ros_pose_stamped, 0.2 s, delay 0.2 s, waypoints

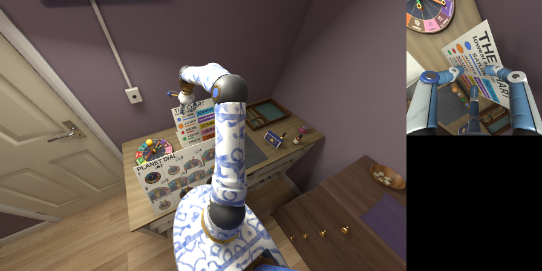R 631 -129 284, 27 0 -96, 47 -87 14, 44, tips 0 -30 146, 26 15 146, -26 15 146. Base. Camera 7 112 809, 56 -33 -76, -50 -87 0
pose: {position: {x: 0.6310, y: -0.1286, z: 0.2840}, orientation: {x: 0.958, y: 0.251, z: 0.131, w: 0.037}}
gripper: {position: 0.0439}
thumb: {thumb_x: 0.0000, thumb_y: -0.0299, thumb_z: 0.1462}
index: {index_x: 0.0262, index_y: 0.0151, index_z: 0.1461}
middle: {middle_x: -0.0258, middle_y: 0.0147, middle_z: 0.1464}
base: {forward: 0.0000, left: 0.0000, turn_left: 0.000}

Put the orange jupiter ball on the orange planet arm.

pose: {position: {x: 0.5692, y: -0.1741, z: 0.2202}, orientation: {x: 0.954, y: 0.242, z: 0.172, w: 0.047}}
gripper: {position: 0.0363}
thumb: {thumb_x: 0.0000, thumb_y: -0.0266, thumb_z: 0.1453}
index: {index_x: 0.0215, index_y: 0.0120, index_z: 0.1452}
middle: {middle_x: -0.0209, middle_y: 0.0124, middle_z: 0.1450}
base: {forward: 0.0001, left: 0.0001, turn_left: 0.000}
